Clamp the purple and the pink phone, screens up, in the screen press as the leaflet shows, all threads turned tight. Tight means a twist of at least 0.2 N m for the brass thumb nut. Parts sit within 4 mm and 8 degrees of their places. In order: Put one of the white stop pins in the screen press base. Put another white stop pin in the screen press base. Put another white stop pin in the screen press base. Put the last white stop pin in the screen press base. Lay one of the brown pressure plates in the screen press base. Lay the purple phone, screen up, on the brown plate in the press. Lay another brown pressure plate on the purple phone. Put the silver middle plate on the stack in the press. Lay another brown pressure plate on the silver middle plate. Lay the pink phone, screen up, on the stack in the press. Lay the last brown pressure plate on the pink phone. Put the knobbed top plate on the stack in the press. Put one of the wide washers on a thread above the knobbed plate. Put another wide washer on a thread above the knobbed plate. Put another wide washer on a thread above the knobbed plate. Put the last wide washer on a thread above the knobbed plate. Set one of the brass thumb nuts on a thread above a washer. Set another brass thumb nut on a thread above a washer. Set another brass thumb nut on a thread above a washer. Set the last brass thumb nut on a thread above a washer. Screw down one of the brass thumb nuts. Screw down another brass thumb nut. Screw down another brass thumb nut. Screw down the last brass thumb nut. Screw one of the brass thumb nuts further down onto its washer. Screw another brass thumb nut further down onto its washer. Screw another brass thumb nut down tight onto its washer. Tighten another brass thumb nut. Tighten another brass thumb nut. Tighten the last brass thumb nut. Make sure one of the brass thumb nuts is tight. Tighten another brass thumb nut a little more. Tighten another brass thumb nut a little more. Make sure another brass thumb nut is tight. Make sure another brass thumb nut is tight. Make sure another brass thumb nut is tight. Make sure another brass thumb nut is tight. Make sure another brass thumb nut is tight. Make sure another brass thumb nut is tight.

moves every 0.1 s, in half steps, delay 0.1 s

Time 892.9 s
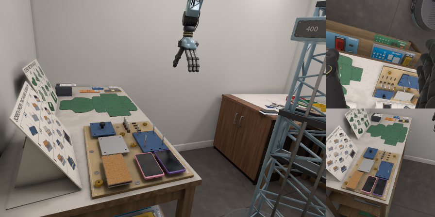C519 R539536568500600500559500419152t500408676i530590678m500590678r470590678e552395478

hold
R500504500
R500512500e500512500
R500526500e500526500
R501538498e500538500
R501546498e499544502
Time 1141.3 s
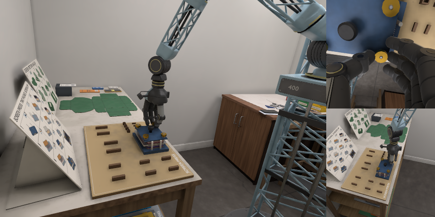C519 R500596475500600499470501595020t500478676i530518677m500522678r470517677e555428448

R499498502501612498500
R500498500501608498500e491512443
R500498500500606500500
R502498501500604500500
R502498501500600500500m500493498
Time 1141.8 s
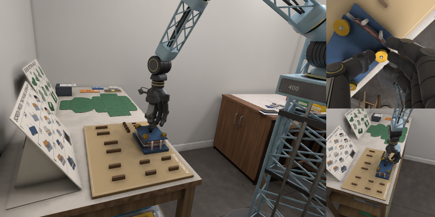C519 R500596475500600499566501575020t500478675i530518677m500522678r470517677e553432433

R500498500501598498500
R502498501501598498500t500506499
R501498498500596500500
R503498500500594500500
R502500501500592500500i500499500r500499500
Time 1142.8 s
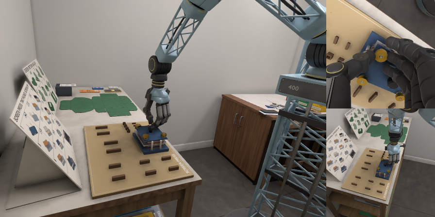C519 R500596475499600500577500437020t500478676i530517677m500522679r470516677e550443413

R501500498
hold
Rt500504499m500496499
R501498498t500501500m500499500
R501496498t500499500i500501500m500501500r500501500
R501494498
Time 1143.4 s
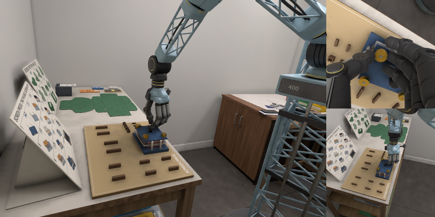C519 R500595475500600500576500435022t500477677i530516677m500522679r470516677e550443412

R500492500500490500500t500499500i500502500m500501500r500502500
R500486500500468500500i500502500m500502500r500502500
R502484501500444500500t500496499i500505500m500505500r500505500
R502486501500422500500t500495499i500506500r500507500
R502490501500410500500t500496499i500506501m500502499r500507501
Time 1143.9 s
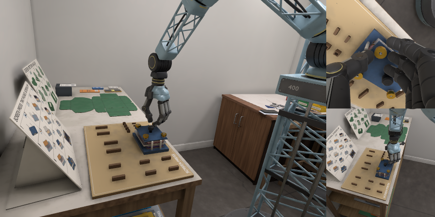C519 R500593475500600500592500460027t500475677i530520677m500525679r470519677e552439414

R500494500500404500500
R502498501500404500500i500503501
R500498500500402500500m500499500
R500498500500400500500r500501500
R499498502500396500500
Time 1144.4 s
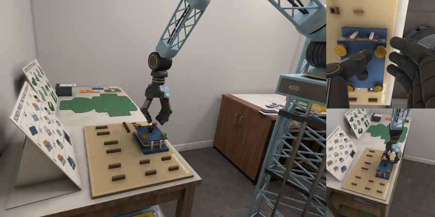C519 R500592475500600500583500556031t500472676i530525678m500526678r470525678e554431429

R500500500500394500500
R500500500500394500500
R500498500500394500500
R502500501500392500500
R502500501500390500500
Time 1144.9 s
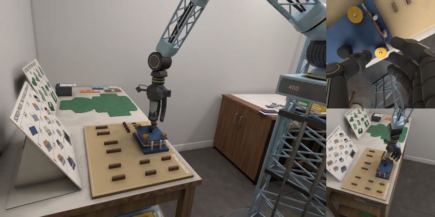C519 R500592475500600501498499600030t500472676i530525678m500525678r470526678e556426443

R500498500498390499500
R501498498498390499500
R500500500500388500500
R500500500500388500500
R501500498500388500500e515498565
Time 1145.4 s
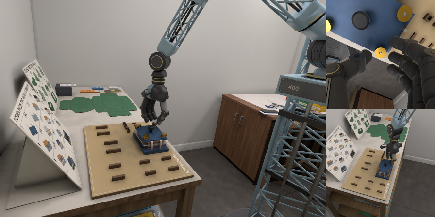C519 R500592475500600501418500557030t500472676i530525678m500525678r470526678e559424455

R502500501500388500500
R502498501498388499500
R500498500498388499500
R500500500500390500500
R502500501500390500500
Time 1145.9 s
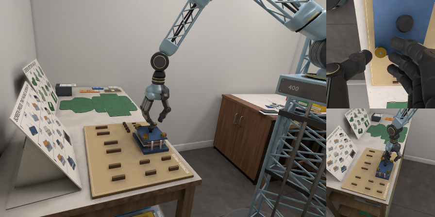C519 R500591475500600500415500448030t500472676i530525678m500525678r470526678e563425474

R501500498500388500500
R501500498500390500500
R500502500500394500500
R500500500500396500500
R502500501500398500500
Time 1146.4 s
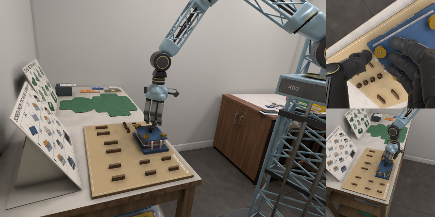C519 R500591475500600500500500400030t500472676i530525678m500525678r470526678e567428488

R500500500500400500500
R500500500500402500500
R500500500500404500500
R503502500500406500500e516528553
R501502498500408500500
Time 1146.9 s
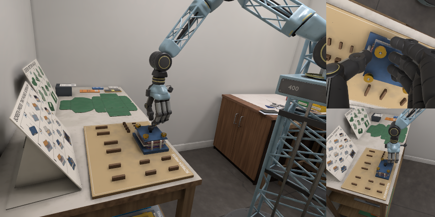C519 R500591475500600500579500439030t500472676i530525678m500525678r470526678e571434502

R500510500500408500500
R500516500500408500500
R501518498500420500500
R500514500500438500500
R498510499500464500500e503522518
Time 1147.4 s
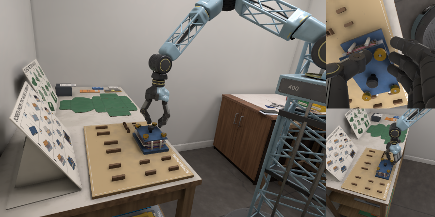C519 R500595475500600500599500511030t500472676i530525678m500525678r470526678e573443511

R500504500
hold
hold
Rt500501500i500499500m500498500r500498500
Rt500505500i500495500m500495500r500495500
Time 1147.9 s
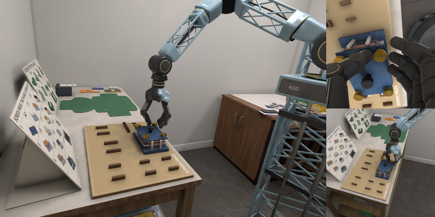C519 R500595475500600500599500516030t500472676i530525678m500525678r470525678e573444512

Rm500495500r500495500
Rt500505500i500495500m500495500r500495500
Rt500505500i500495500m500496500r500496500
Rt500502499i500500499m500499499r500499499
Rt500505498i500499499m500498499r500499499
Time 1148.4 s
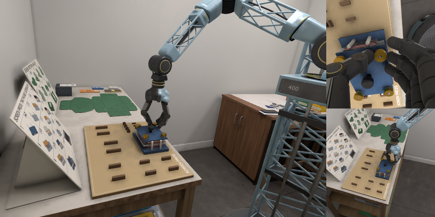C519 R500595475500600500599500516021t500476676i530519678m500521678r470519678e573444512

Rt500506497m500497498r500499499
R500500500500502500500
R500500500500520500500t500506498i500498500m500495499r500498500
R502498501500544500500
R503498500500568500500
R503498500500586500500
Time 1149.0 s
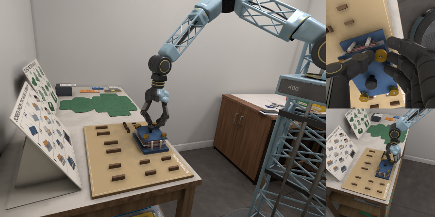C519 R500596475500600500600500494020t500477675i530518677m500521678r470517677e572441508

R502500501500594500500e487474463
R500500500500594500500
R502498501500594500500
R501498498500596500500r500499500
R501498498500598500500
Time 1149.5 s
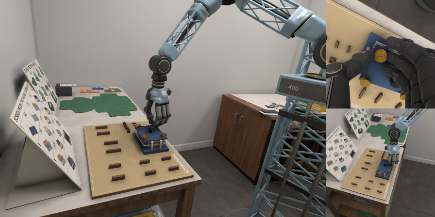C519 R500596475500600500560500420020t500477675i530517677m500521678r470517677e568434497

R501500498500600500500
R501498498500600500500i500499500m500494498
R500498500500602500500e486484454
R502500501500606500500
R500498500500608500500
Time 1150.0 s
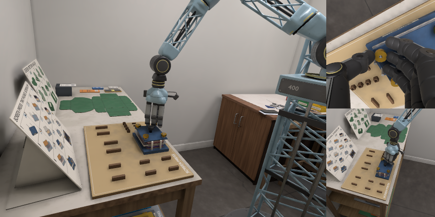C519 R500596475499600500480500402020t500477675i530517677m500521678r470516677e565430486

R501498498500610500500
R501498498500612500500m500493498
R500498500498612499500
R500500500500612500500
R500500500500612500500
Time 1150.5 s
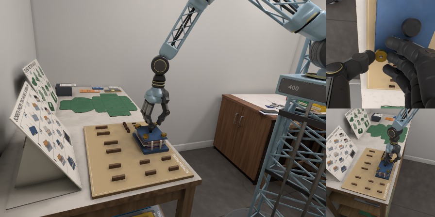C519 R500596475500600500403500478020t500478675i530516677m500521679r470516677e560427469

R500498500500612500500
R500498500500612500500
R500498500500612500500
R500498500500612500500
R500500500500612500500
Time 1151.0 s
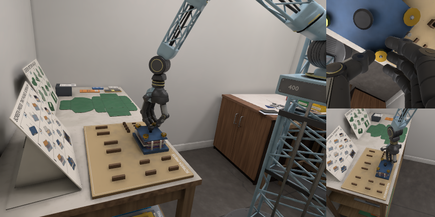C519 R500596475500600499432500574020t500478675i530516677m500521679r470516677e557427454

R500500500500612500500
R500498500501612498500
R500498500501612498500e491512443
R500500500500610500500
R502498501500608500500
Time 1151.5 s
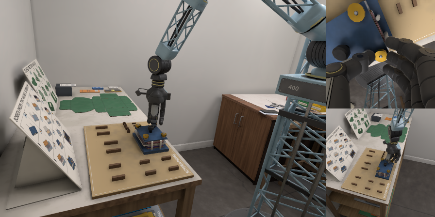C519 R500596475500600500530500595020t500478675i530516677m500521679r470516677e554430439

R500498500500606500500
R501500498500604500500
R501500498500602500500t500505499
R501500498501600498500
R501500498501598498500
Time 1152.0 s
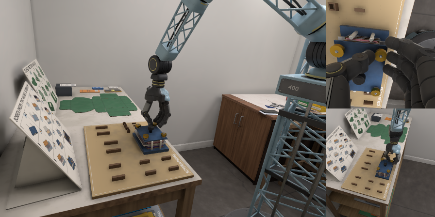C519 R500595475499600499593501537020t500478675i530516677m500521679r470516677e552434427

R500500500500596500500m500493498
R500500500500594500500r500499500
R501500498500584500500
R501500498500570500500i500499500
R501500498500546500500
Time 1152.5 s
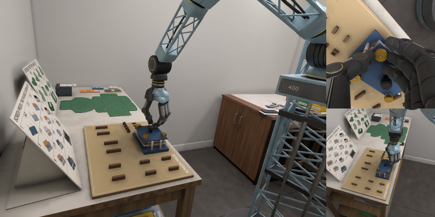C519 R500595475499600500585500447020t500478676i530516677m500521679r470515677e551442413

R500500500501520498500
hold
R501500498500500500500
hold
Rt500506498m500492497
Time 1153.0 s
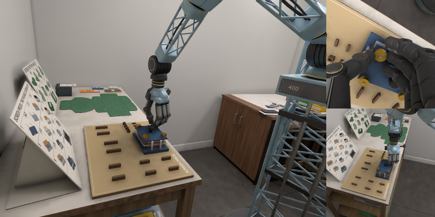C519 R500595475500600500576500435020t500478676i530515677m500521679r470515677e551443412

Rt500503499m500496499
R500498500t500500501m500500501
R500496500t500499500i500501500m500501500r500501500
R500496500
R500492500500488500500t500499499i500502500m500501499r500502500
R500486500500466500500t500499500i500502500m500502500r500502500
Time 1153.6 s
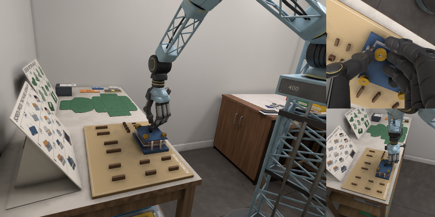C519 R500595475500600500578500437022t500476676i530516677m500522679r470516677e551442412

R502480501500442500500t500495500i500506500m500505500r500506500
R502478501500420500500t500496500i500507501m500504500r500508501
R502478501500410500500i500507501
R500478500500406500500r500505501
R500476500500404500500m500500499
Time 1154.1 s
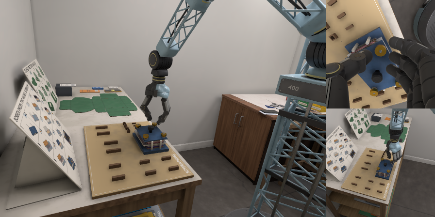C519 R500589475499600500600501504031t500472676i530524678m500526679r470524678e554433421

R500484497501400498500
R498492496500400500500i500501500
R498498490500398500500
R498500487500396500500
R497500482500392500500
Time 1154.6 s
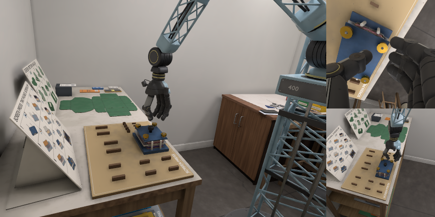C519 R500587473500600500554500584030t500472676i530525678m500526678r470525678e557426432

R494498476500390500500
R495500472500390500500
R495500469500388500500
R493500465500388500500
R490498465500388500500
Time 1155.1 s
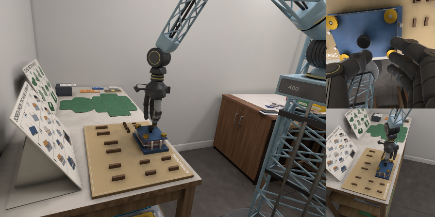C519 R498587465500600500455499589030t500472676i530525678m500526678r470525678e559422442

R491500464500390500500
R491500461498390499500
R491500458498388499500
R493500459500388500500
R491500461500390500500
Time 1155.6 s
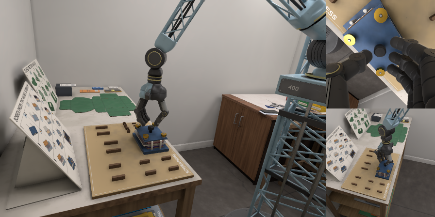C519 R496587456500600500401500516030t500472676i530526678m500526678r470525678e560421449

R491500461500390500500
R491500464500388500500e499508544
R493500465500388500500
R493498468500390500500
R493500471500390500500
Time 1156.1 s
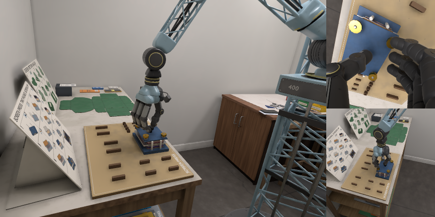C519 R494587446500600500437500422030t500472676i530526678m500526678r470525678e560423458

R494500474500390500500
R496500480498392499500
R497500485498394499500
R498500490500396500500
R500502494500400500500
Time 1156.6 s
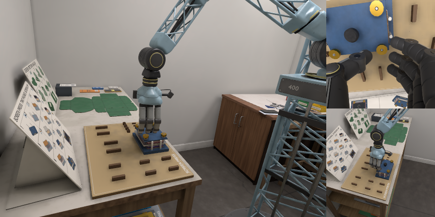C519 R492587440500600500542500409030t500472676i530526678m500526678r470525678e560429472

R500502497500402500500
R500504500500402500500
R500514500500402500500e500536552
R498524499500404500500e496546551
R500528500500406500500e496556557
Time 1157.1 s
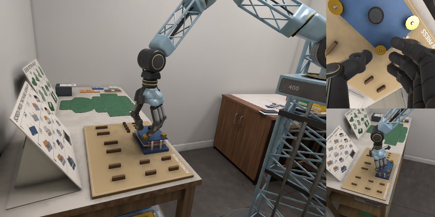C519 R492590440500600501598500478030t500472676i530526678m500526678r470525678e559438485

R501524498500408500500e501560564
R502520501499414502500e501552554
R500518500499426502500e500538534
R501516498500444500500
R501508498500470500500
